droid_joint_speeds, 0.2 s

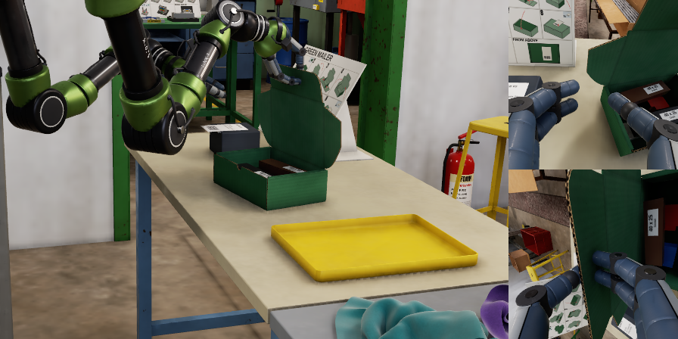R joints -28 21 106 -43 -59 -146, 685 -29 1077, 62 -9 -78, -77 12 -63, 0, tips 0 -9 144, 12 8 146, -12 8 146. L joints 17 8 107 70 -96 44, 628 194 1010, 79 -39 -47, -44 -90 1, 32, tips 0 25 145, 12 -23 146, -12 -24 147. Torso joints 628. Base. Camera -621 -1474 1384, 61 74 -26, 78 -63 3

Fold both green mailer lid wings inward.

[-0.15, -0.39, 0.08, -0.78, 0.53, 0.68, 1.00, 0.000, 0.000, 0.000, 0.000, 0.000, 0.000, 0.000, 0.000, 0.000, 0.00, 0.01, -0.02, 0.00, 0.00, 0.00, 0.74, 0.000, 0.000, 0.000, 0.000, 0.000, 0.000, 0.000, 0.000, 0.000, 0.000, 0.000, 0.000, 0.00]
